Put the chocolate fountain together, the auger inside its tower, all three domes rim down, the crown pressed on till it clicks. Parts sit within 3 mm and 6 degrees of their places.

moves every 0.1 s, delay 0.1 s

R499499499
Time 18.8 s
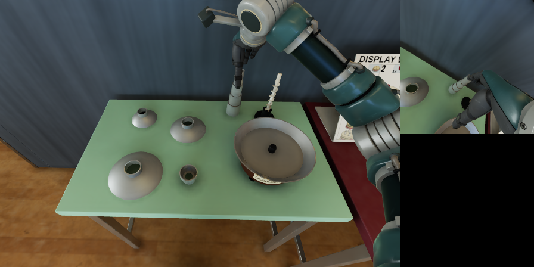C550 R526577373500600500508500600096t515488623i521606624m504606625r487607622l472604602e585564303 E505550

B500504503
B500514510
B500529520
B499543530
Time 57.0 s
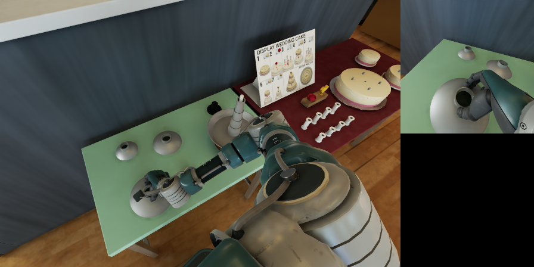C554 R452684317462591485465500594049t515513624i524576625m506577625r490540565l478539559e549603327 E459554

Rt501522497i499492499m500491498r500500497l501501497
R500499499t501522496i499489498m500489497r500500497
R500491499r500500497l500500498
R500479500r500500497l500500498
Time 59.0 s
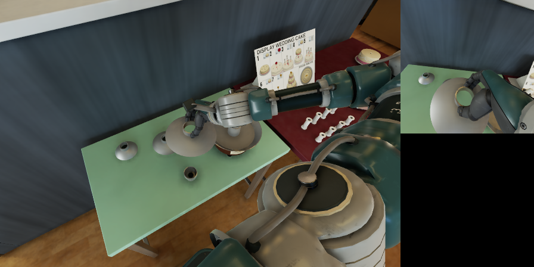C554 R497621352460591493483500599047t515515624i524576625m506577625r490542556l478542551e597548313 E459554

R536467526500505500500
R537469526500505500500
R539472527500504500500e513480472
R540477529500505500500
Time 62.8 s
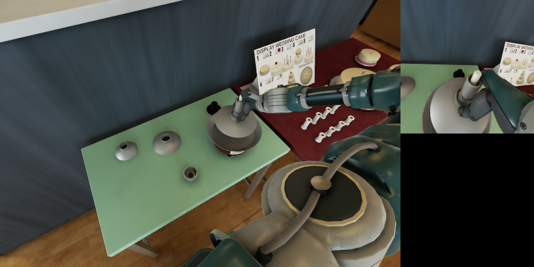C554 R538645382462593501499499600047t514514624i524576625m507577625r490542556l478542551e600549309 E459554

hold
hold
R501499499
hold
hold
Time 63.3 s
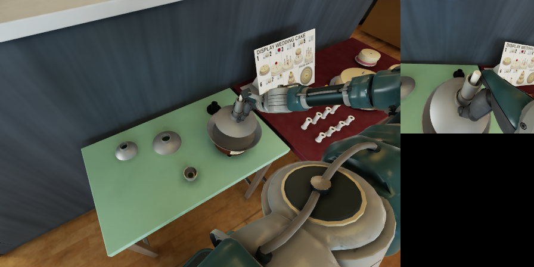C554 R538645382462593501499499600047t515514624i524576625m507577625r490542556l478542551e600549308 E459554

hold
R500500499
R500501499500500499500
R500501500
R500501499
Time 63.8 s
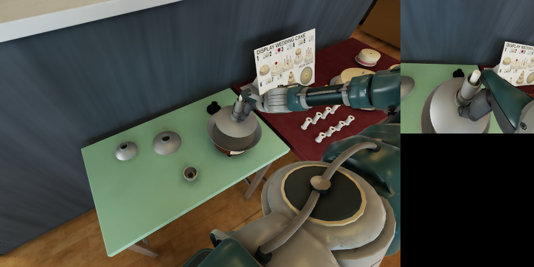C554 R538646382463593501499499600047t515514624i524576625m507577625r490542556l478542551e600549309 E459554

R500502499
R500503498
R500504498
R500505498
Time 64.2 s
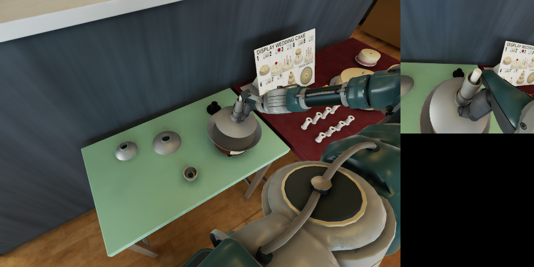C554 R538647382463593501499499600047t515514624i524576625m507577625r490542556l478542551e600550309 E459554

R500505499
R500504499
R500504499
R500504499
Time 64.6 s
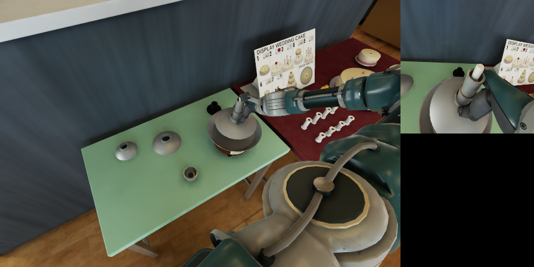C554 R538650383463593501499499600047t515514624i524576625m507577625r490542556l478542551e599551311 E459554

R500504499
R500504499
R500505498t503521497
R500505498
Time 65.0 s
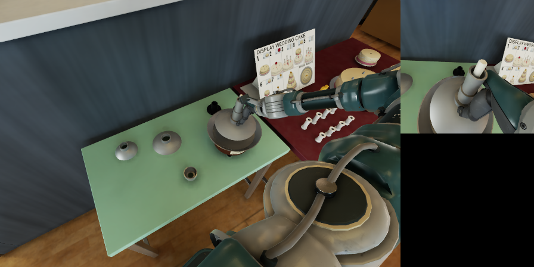C554 R539652383463593501499499600047t515514624i524576625m507577625r490542556l478542551e598552311 E459554

R499504499
R499503499
R500504498
R500504498
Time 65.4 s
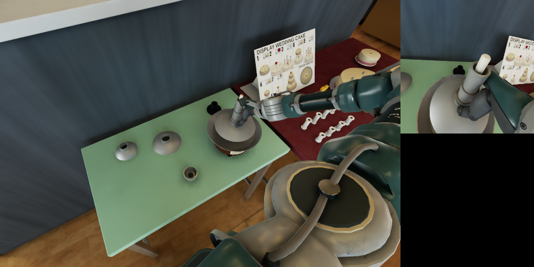C554 R539654382463593501499499600047t516514624i524576625m507576625r490542556l478542551e597553312 E459554

R500504499
R500504499t501522496m499490497
R500504499
R500503499
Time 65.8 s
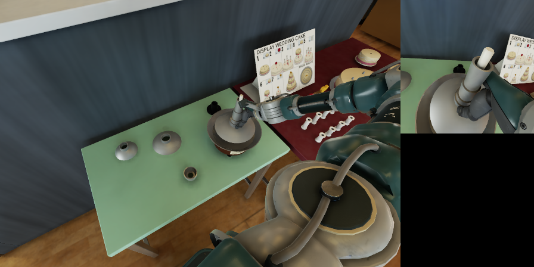C554 R539657382463593500499499600047t516514624i524576625m507576625r490542556l478542551e596554314 E459554

R499503499t500511499i499495500m500495499
R500502498t501500500i501500500m501500500
Rt500499500i500501500m500501500
R500500498t500499500i500501500m500501500
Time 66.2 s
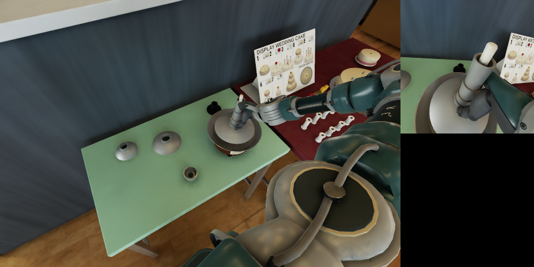C554 R539658383463593501499499600050t517512624i524577625m507578625r490542556l478542551e596554315 E459554

Rt500498500i500502500m500502500
Rt500498500i500503500m500503500
Rt499493500i500508500m500510500r500500503l500499503
Rt499495500m499511500r500499504
Rt499497500m499507500r500497504l501498506
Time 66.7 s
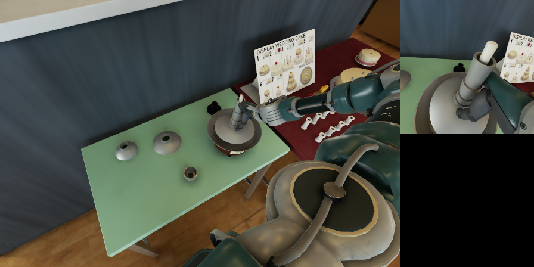C554 R539658382463593501499499600062t516508625i524584626m507585625r490542558l478541552e596554315 E459554

Rm500501500r500499505l500499503
R499490499m500498500r500499505
R500479499r500501503l500500502
R500465499t500501500r500500502
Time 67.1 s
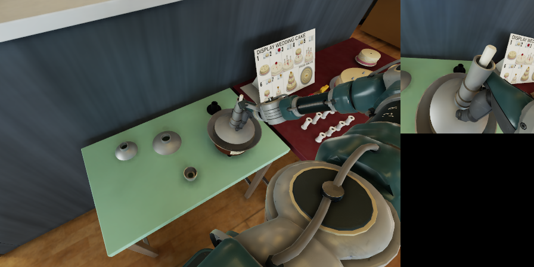C554 R538656382463593501499499600066t515506625i524586625m506588625r490540564l478540556e596554314 E459554

R500454499r500500502
R500447499l501500502e512476480
R499444498e510476481
R499443498499500500500e509476480
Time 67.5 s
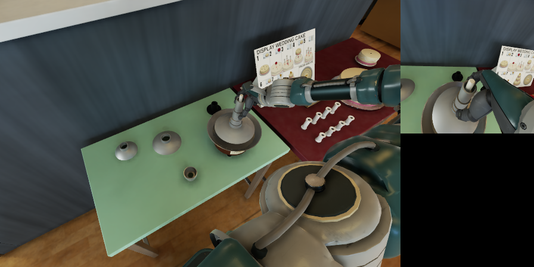C554 R539633383463593501499499600065t515507625i524586625m506587625r490540566l479539559e602544304 E459554

R498444498t500501500i500499500m500498500
R487457498t500502500m500499500
R473474498t500508500i499496500m500496500r500500498l500500499
R459498498t500503500i500498500m500497500r500500499l500499500
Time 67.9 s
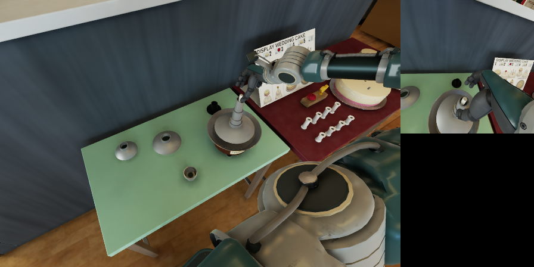C554 R536615383463593500499499600063t515508625i524585625m506586625r490540566l479539559e604538300 E459554

R452517498t500506500i500496500m500496500
R449527497t499498500i501500500m500499500r500500501l500500501
R449528497i500501500m500501500
R450527496m500501500
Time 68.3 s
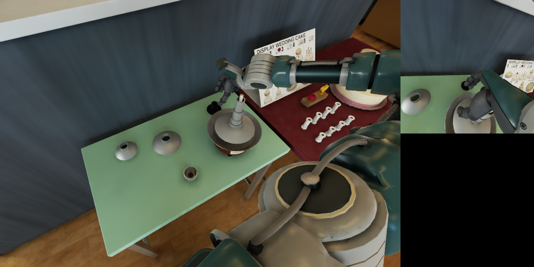C554 R513624381463593500499500600057t515511625i524583625m506583625r490540566l479539560e597549314 E459554

R450527496t500499500
R450527496
R450527496
R451527496
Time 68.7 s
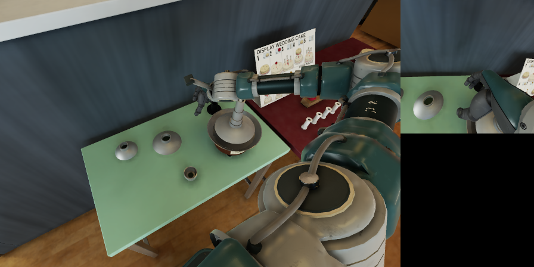C554 R492635380463593500499500600058t515510625i524584625m506583625r490540566l479539560e583562327 E459554

R451527496e461527522
R453530496
R456533497500500501500
R463540497
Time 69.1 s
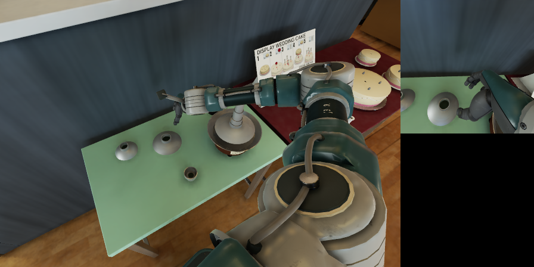C554 R472649379463593499499501600058t515510625i524584625m506583625r490540566l479539560e566575335 E459554

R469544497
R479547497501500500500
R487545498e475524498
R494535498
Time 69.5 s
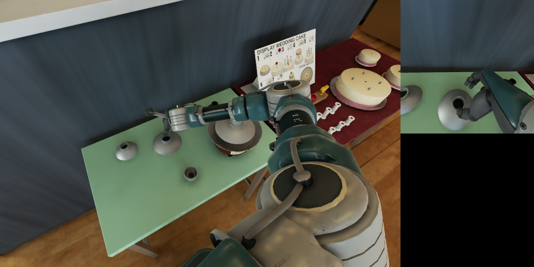C554 R462669379463593499499500600058t515510625i524584625m506583625r490540566l479539560e553587335 E459554

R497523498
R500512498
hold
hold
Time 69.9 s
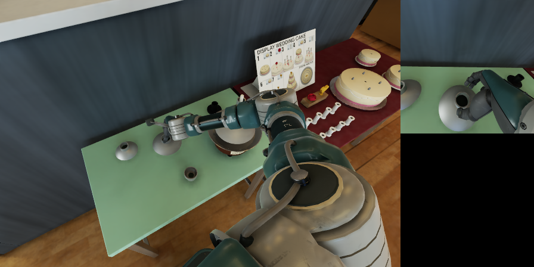C554 R461675379462593500499500600058t515510625i524584625m506583625r490540566l479539560e550590334 E459554

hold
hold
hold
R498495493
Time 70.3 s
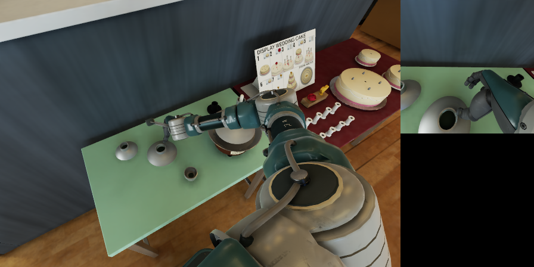C554 R461675379462593500499500600058t515510625i524584625m506583625r490540566l479539560e550590334 E459554

R496492485
R492494473
R490500467
R491504471
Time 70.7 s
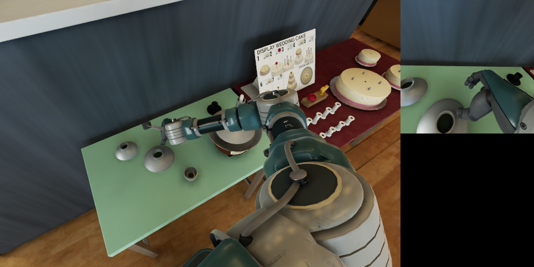C554 R459674369462593500499500600058t515510625i524584625m506583625r490540566l479539560e551592333 E459554

R495505482
R498504491
R499501496
hold
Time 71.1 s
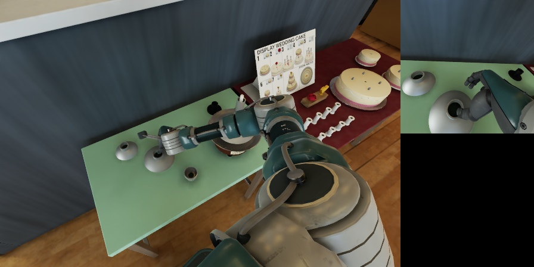C554 R457675365462593500499500600058t515510625i524584625m506583625r490540566l479539560e550594332 E459554

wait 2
R499495496
R497492492e499496503
R494495486
R493501482
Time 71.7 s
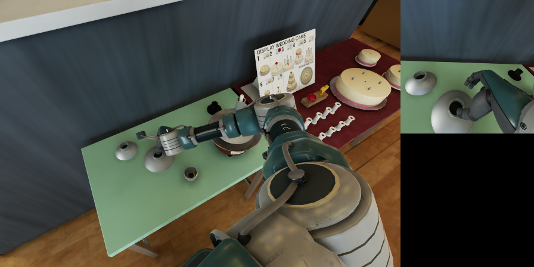C554 R456673362462593500499500600058t515510625i524584625m506583625r490540566l479539560e550593333 E459554

R494505484
R497505491
R498503496
hold
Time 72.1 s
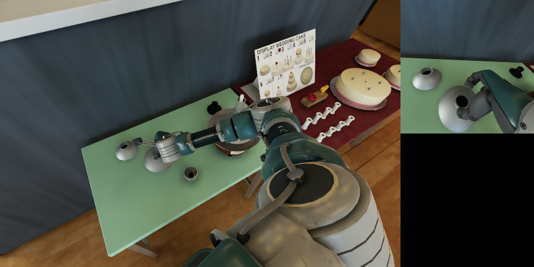C554 R454675358462593500499500600058t515510625i524584625m506583625r490540566l479539560e548595332 E459554

R500500498
hold
hold
hold
R500509499
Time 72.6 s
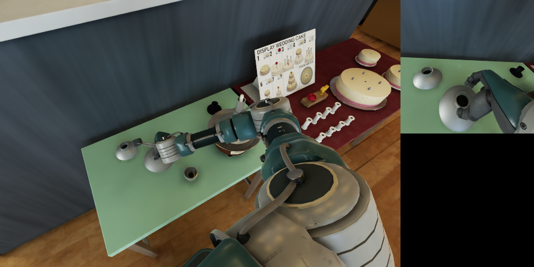C554 R454675358462593500499500600058t515510625i524584625m506583625r490540566l479539560e548596332 E459554

R500517499
R500519499
R500515499t500503500i500497500m500497500
R501510498t500508500i500492500m500492500
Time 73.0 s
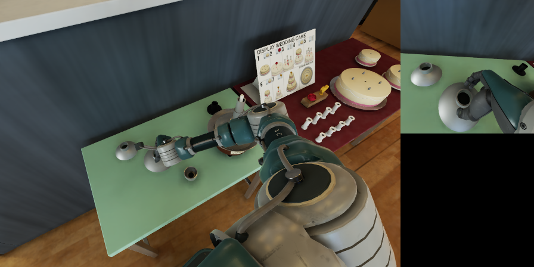C554 R454682358462593499499500600058t515510625i524584625m506583625r490540566l479539560e547598330 E459554

R500505498t500512500i500488500m500488500
Rt500511500i500489500m500489500
Rt500500499i500501500m500500499
R500500499t501508498i499500499m500499498r500500498l500500498
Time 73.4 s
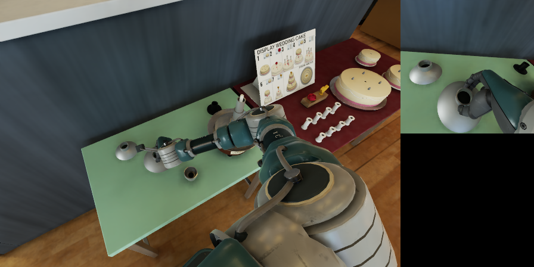C554 R454684358462593500499500600043t515517625i524574626m506574626r490540566l479539560e546600330 E459554

Rt501516497i499496499m500496498r500500497l501500497
Rt501516497i499493498m500493498r500500497
Rt501517497i499489498m500490498r500500497l501501497
R500498499t501517497m500489498r500500497
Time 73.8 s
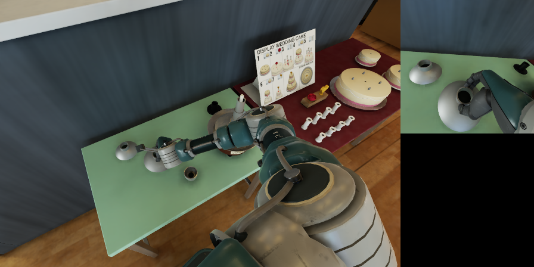C554 R454684358462593500499500600040t515520624i524575625m506575625r490540563l479539556e546600330 E459554

R500489499r500500497l500500498e502492504
R500479499r500500497l500500498e505487507
R500466499e509483509
R502456499t502519496i499492499m500491498r500501497l500501498e513480509
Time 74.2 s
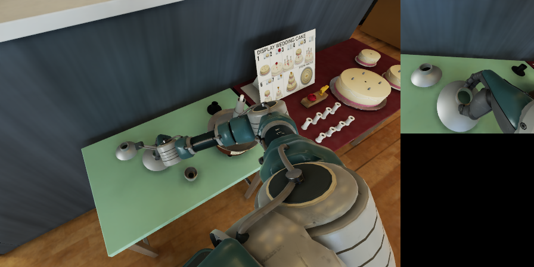C554 R455676358462593500499500600040t515519624i524574625m506574625r490540559l479540554e548596332 E459554

R505448500e517475509
R509446502e520473508
R515447503i499491498r499501499l500501499e524471506
R520449505e528469503
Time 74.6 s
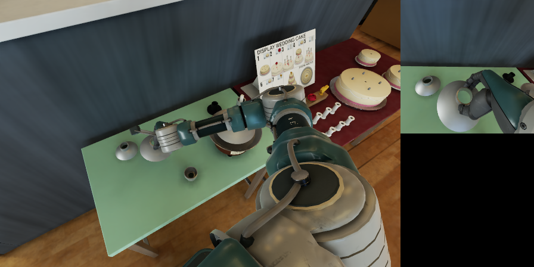C554 R459654359463593500499500600040t515519624i524574625m506574625r490541557l478541552e557585335 E459554

R526451507
R531455508r500501499l500500499
R536460509
R540463510
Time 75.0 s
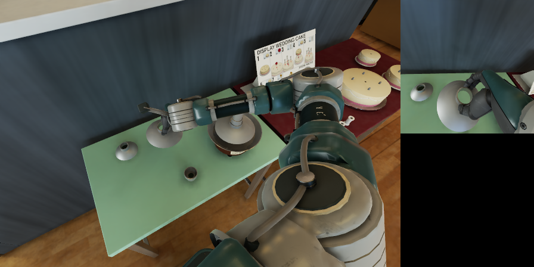C554 R472636363463593500499500600040t515519624i524574625m507574625r490542556l478542551e571572333 E459554

R542466511
R544469511
R545469511
R545469511
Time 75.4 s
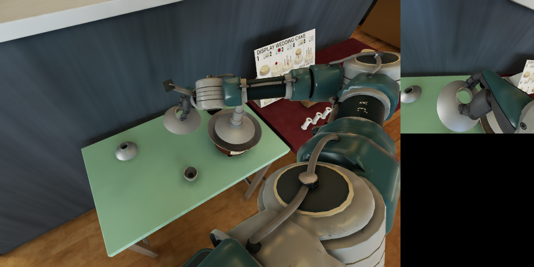C554 R490622368462593500499500600040t515519624i524574625m507574625r490542556l478542551e587558323 E459554

R544469512
R544470511
R545471512e525477466
R547474512
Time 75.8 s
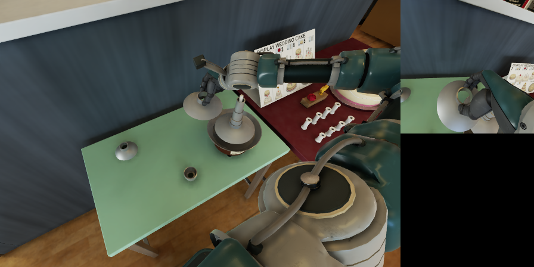C554 R509610374462593500499500600040t515519624i524574625m507574625r490542556l478542551e599546310 E459554

R549480513
R551488513
R550501513
R545515511
